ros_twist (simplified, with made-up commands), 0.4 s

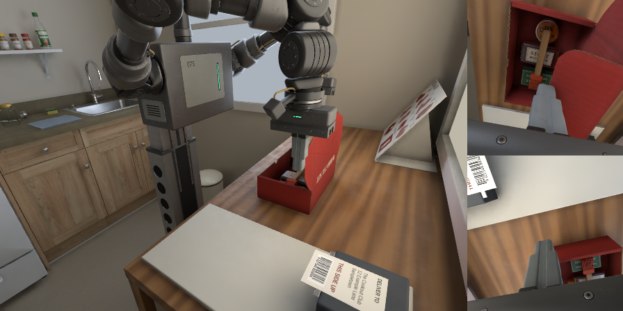R 585 -236 208, 0 0 -100, -100 1 0, 0. L 510 51 223, 0 -18 -98, 100 -1 0, 0. Base. Camera 733 -658 431, -54 73 -42, 81 58 -5

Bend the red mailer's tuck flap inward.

right_twist: {linear: {x: 0.000, y: 0.000, z: 0.000}, angular: {x: 0.00, y: 0.00, z: 0.00}}
right_gripper: {position: 0.000}
left_twist: {linear: {x: 0.007, y: 0.000, z: -0.019}, angular: {x: 0.00, y: 0.00, z: 0.00}}
left_gripper: {position: 0.000}
cmd_vel: {linear: {x: 0.000, y: 0.000}, angular: {z: 0.000}}
